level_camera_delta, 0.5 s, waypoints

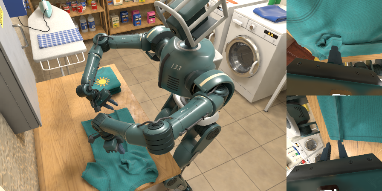R -168 860 853, 58 77 25, -71 64 -31, 23. L -101 864 565, 34 94 -2, 13 -2 99, 0. Base. Camera 928, 0 68 74, 100 0 0

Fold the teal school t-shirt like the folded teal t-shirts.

R461492482491500520503 L465479475502504511510 B500500500
